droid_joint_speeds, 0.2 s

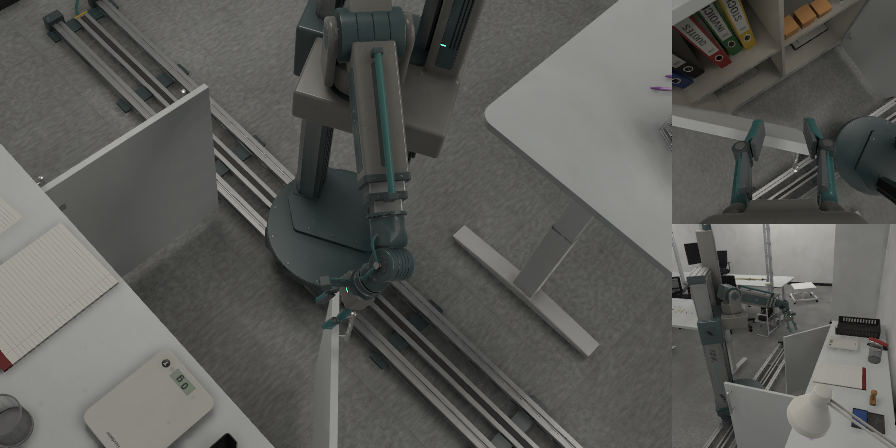R joints -25 67 16 8 -35 -68 99, 514 82 764, 26 -46 -85, -87 -50 0, 50. Torso joints 655. Base. Camera 1179 156 2324, -49 -7 -87, -29 95 9

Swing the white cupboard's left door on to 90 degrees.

[0.01, 0.00, -0.001, -0.001, 0.00, 0.01, -0.01, 0.48, 0.000, -0.041, -0.072, 0.41]
